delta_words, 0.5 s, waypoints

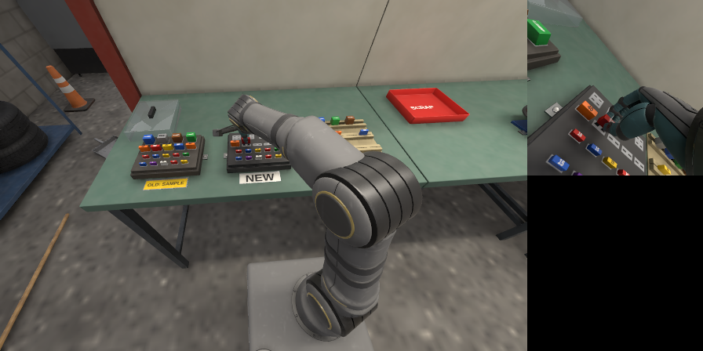R -59 437 506, 1 100 9, -7 -9 99, 4, tips 12 31 104, 20 47 105, 6 47 105. Base. Camera 505, 0 78 62, 100 0 0

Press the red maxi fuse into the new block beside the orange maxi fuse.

R down 7 tipaway 0 close 4t501518493i498491496m498491496 B500500500
